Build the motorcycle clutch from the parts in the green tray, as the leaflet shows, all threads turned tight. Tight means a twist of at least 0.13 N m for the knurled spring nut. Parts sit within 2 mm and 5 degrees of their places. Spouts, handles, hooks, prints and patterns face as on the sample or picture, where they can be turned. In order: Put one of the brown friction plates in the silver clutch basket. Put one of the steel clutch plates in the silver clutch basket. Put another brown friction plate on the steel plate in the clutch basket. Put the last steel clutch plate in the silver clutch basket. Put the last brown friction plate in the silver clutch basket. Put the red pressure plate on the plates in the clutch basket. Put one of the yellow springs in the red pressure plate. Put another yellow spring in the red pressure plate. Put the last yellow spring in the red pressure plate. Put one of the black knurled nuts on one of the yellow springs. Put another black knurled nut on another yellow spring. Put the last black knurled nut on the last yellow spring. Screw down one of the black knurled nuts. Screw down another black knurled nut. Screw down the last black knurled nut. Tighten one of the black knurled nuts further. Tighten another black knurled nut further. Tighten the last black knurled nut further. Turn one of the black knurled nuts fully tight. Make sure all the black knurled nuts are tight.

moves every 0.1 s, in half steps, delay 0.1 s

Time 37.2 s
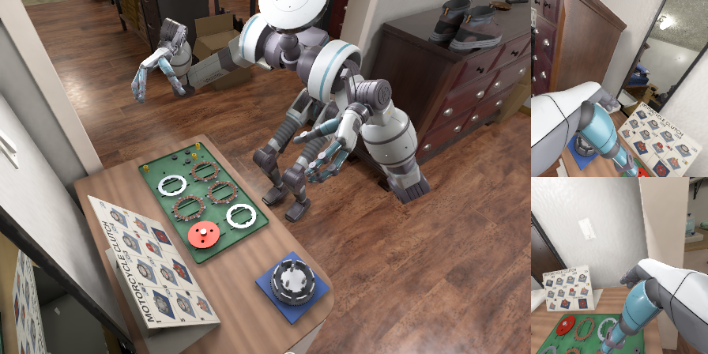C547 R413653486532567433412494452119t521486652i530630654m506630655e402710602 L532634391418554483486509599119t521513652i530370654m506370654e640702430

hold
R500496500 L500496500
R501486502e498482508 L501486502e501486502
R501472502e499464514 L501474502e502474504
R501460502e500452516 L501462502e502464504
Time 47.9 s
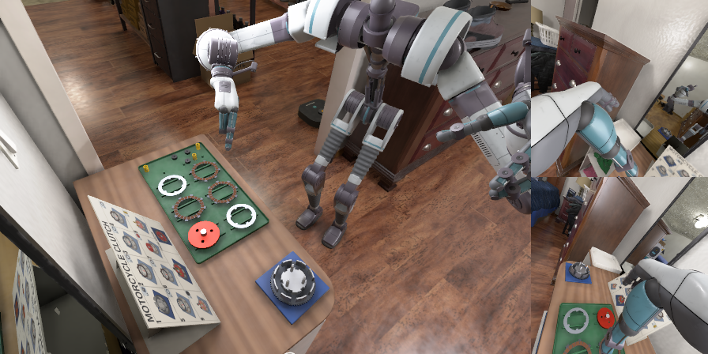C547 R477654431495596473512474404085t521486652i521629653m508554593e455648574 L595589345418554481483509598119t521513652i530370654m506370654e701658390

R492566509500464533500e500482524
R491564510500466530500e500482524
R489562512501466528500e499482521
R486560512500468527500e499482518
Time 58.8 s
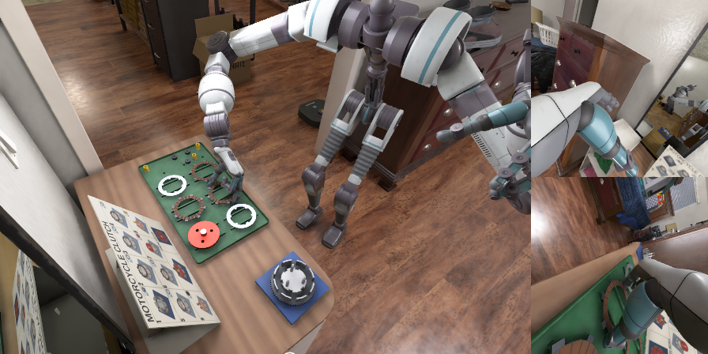C547 R470724434466582455579500439072t520494653i521620655m509554593e459653581 L595589345418554481483509598119t521513652i530370654m506370654e701658389

Ri501494501m500500496
R500502500t501506501m500500496
hold
Ri500495501m500500496
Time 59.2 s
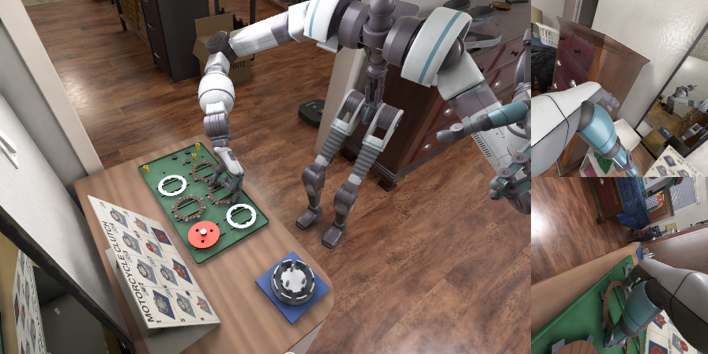C547 R470724434466582455579500439072t520495654i521619655m509554587e459653581 L595589345418554481483509598119t521513652i530370654m506370654e701658389

hold
Rt502505501m500500497
R500500500
R501492499
R503478497
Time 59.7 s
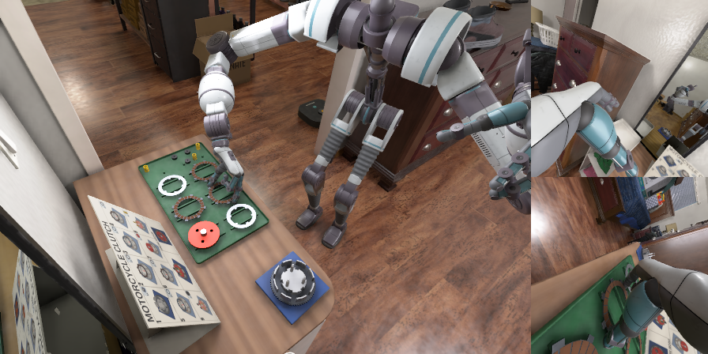C547 R470724434466582455579500439071t520495654i521619655m509554583e459653581 L595589345418554481483509598119t521513652i530370654m506370654e701658389

R508452488
R516432477500498500500
R533434452500494500500t499505501m500501499
R547450432501492499500
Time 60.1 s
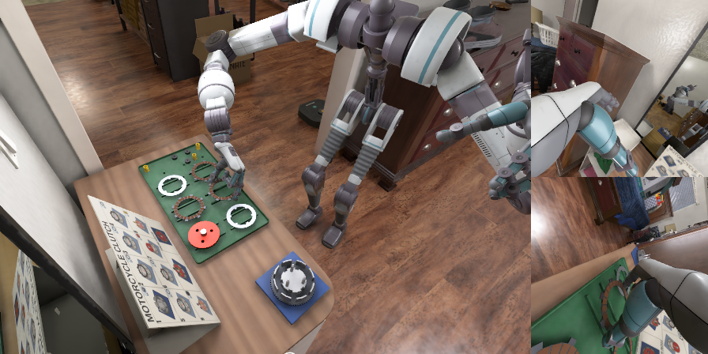C547 R471715431466582455579500439071t522495654i521619655m509554583e458651580 L595589345418554481483509598119t521513652i530370654m506370654e701658389

R556466416501494499500e494532413
R557476411500494500500e499534407
R560482411499492501500e505534404
R560480414499492501500
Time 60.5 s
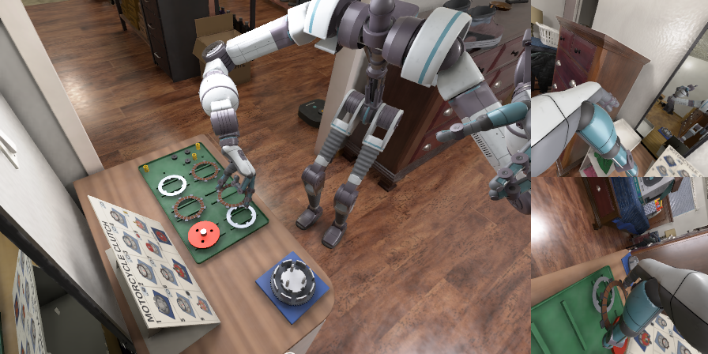C547 R483707415469583454582500443072t522495654i521619655m509555582e457657563 L595589345418554481482509598119t521513652i530370654m506370654e701658389

R560480414500494500500
R562482413500494500500
R560482411499494499500
R560480411499494499500
